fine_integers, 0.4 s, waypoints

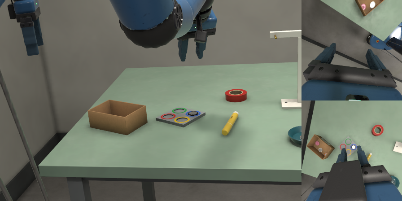R 700 -144 181, 41 28 -87, 56 -83 0, 35. L 594 247 231, 2 -1 -100, -89 -46 -1, 94. Camera -401 -494 480, 86 37 -34, 36 -93 -10
70028,-14436,18131,-27684,-8491,-7409,3477,59363,24725,23147,-26829,16263,-271,9400

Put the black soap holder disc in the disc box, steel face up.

70022,-14408,12192,-27682,-8499,-7401,3477,59382,24748,17190,-26830,16265,-267,9400
